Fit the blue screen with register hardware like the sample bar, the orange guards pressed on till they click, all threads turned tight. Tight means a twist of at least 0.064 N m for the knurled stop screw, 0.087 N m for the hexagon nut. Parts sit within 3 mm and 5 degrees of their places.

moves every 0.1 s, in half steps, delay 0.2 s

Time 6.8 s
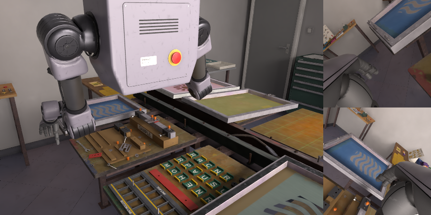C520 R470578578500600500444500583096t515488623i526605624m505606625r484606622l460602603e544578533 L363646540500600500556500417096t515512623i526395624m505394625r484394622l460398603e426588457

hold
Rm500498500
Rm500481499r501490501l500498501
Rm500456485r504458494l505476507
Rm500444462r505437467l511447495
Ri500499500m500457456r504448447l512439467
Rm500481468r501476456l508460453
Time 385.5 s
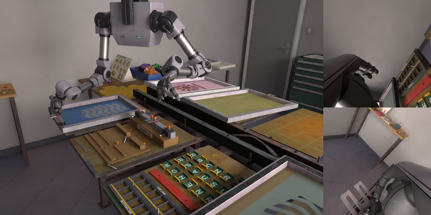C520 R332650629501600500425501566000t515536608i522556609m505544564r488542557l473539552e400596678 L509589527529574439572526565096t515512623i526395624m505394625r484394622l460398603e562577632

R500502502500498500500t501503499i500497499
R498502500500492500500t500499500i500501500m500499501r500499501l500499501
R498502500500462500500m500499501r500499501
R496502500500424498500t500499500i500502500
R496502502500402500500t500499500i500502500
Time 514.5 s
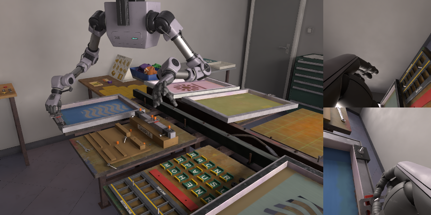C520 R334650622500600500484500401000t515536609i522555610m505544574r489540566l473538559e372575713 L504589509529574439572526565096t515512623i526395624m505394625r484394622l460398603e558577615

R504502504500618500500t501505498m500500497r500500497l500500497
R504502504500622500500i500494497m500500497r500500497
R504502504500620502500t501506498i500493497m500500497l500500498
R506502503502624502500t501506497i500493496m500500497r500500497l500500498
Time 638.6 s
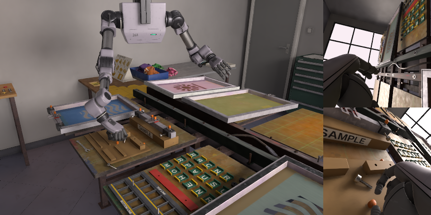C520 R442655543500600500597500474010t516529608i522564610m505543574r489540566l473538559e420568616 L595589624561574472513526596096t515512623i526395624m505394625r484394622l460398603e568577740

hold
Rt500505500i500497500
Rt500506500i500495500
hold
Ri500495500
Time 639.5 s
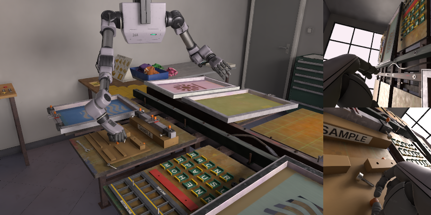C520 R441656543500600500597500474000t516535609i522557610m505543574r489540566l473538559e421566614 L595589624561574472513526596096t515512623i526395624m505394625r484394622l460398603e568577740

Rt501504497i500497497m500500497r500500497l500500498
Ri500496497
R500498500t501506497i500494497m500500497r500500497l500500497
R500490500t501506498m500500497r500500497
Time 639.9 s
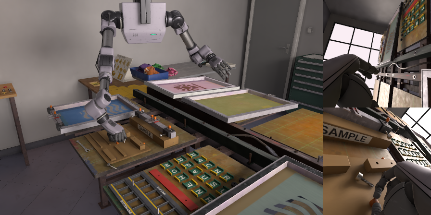C520 R441656543500600500597500474000t515534608i522556610m505543573r489540566l473538559e421565614 L595589624561574472513526596096t515512623i526395624m505394625r484394622l460398603e568577740

R500482500m500500497r500500497l500500498
R500480502m500500497l500500498
R500476500m500500497r500500497l500500498
R500472500
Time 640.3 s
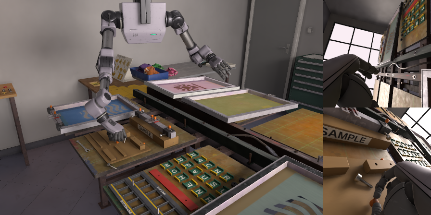C520 R441654543500600500597500474000t515534609i522556610m505543569r489540561l473538556e420569617 L595589624561574472513526596096t515512623i526395624m505394625r484394622l460398603e568577740

R500474500m500500497r500501497l500501498
hold
hold
Rm500501498r500501499l500501498
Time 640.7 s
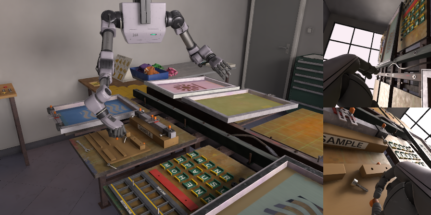C520 R441649543500600500597500474000t515534609i522556610m505543566r489540558l473538554e418573621 L595589624561574472513526596096t515512623i526395624m505394625r484394622l460398603e568577740

hold
R489498507500496500500
R472496518500492500500m500501499r500501499l500501499
R451494536500484500500
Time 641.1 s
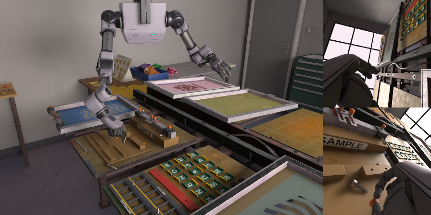C520 R441649543500600500597500475001t515534609i522556610m505544563r488542557l472539551e418573621 L595589624561574472513526596096t515512623i526395624m505394625r484394622l460398603e568577740

R433494548500478500500
R416490559500474500500
R412490562500472500500
R408488566502470500500
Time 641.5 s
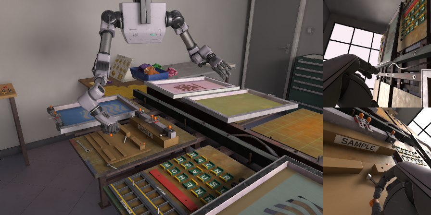C520 R430647551500600499599500487001t515534609i522556610m505545562r488543556l472540551e411578627 L595589624561574472513526596096t515512623i526395624m505394625r484394622l460398603e568577740

R408490566502470500500
R408488564500470500500
R408490566500470498500
R408490564502472498500
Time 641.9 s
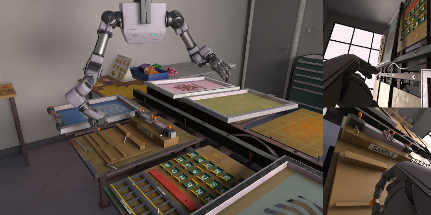C520 R412645564500600499600500508001t515534609i522556610m505545562r488543556l472540551e395581636 L595589624561574472513526596096t515512623i526395624m505394625r484394622l460398603e568577740

R406488566502470500500
R410488564500470500500
R410490564500472500500
R408490564502472500500
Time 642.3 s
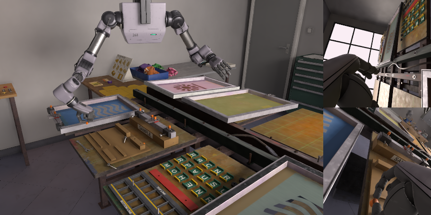C520 R393642578500600499596500529001t515534609i522556610m505545562r488543556l472540551e379579644 L595589624561574472513526596096t515512623i526395624m505394625r484394622l460398603e568577740

R406488566502470500500
R410488564500470498500
R410488566500470500500
R408488566500470500500
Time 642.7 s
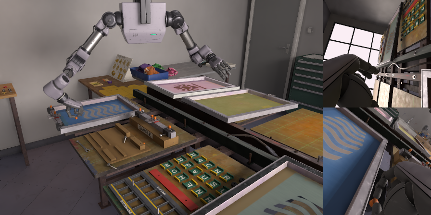C520 R374640591500600499588500548001t515534609i522556610m505545562r488543556l472540551e365573652 L595589624561574472513526596096t515512623i526395624m505394625r484394622l460398603e568577740

R408490566502470500500
R406490566502470500500
R408488566500472500500
R414488562500474500500
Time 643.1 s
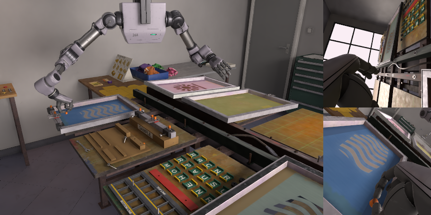C520 R355637604501600499575500566001t515534609i522556610m505545562r488543556l472540551e352563659 L595589624561574472513526596096t515512623i526395624m505394625r484394622l460398603e568577740

R418488559500474500500
R438500543500480500500
R461516527500488500500
R487524511502494500500
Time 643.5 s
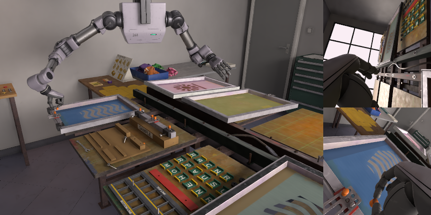C520 R337635617501600499562500579001t515534609i522556610m505545562r488543556l472540551e343552664 L595589624561574472513526596096t515512623i526395624m505394625r484394622l460398603e568577740

hold
R500504500
hold
hold
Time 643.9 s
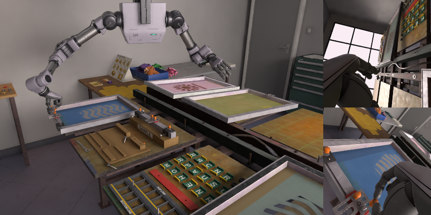C520 R334638619502600500558499581001t515534609i522556610m505545562r488543556l472540551e344554664 L595589624561574472513526596096t515512623i526395624m505394625r484394622l460398603e568577740

R500512500
R500522500498502500500
R502524500
R500516498
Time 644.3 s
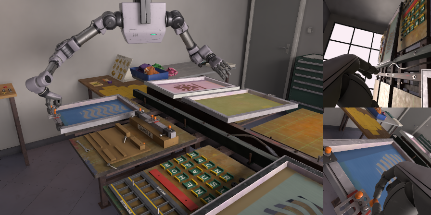C520 R334640619502600500559499581001t515534609i522556610m505545562r488543556l472540551e345555664 L594589624561574472513526596096t515512623i526395624m505394625r484394622l460398603e568577740

R500510498
R500508500
hold
R500502500
